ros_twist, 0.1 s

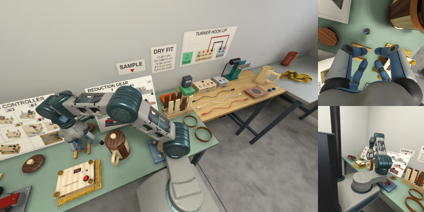R 439 388 120, 0 0 -100, -91 41 0, 35, tips 0 -27 157, 27 0 158, 0 27 157, -27 0 157. Base. Camera 16 134 697, 65 -26 -71, -37 -93 0

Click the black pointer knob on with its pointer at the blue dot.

twist: {linear: {x: 0.082, y: -0.145, z: -0.052}, angular: {x: -0.02, y: 0.01, z: 0.28}}
gripper: {position: 0.035}
thumb: {thumb_x: 0.000, thumb_y: 0.000, thumb_z: 0.000}
index: {index_x: 0.000, index_y: 0.000, index_z: 0.000}
middle: {middle_x: 0.000, middle_y: 0.000, middle_z: 0.000}
ring: {ring_x: 0.000, ring_y: 0.000, ring_z: 0.000}
cmd_vel: {linear: {x: 0.000, y: 0.000}, angular: {z: 0.00}}
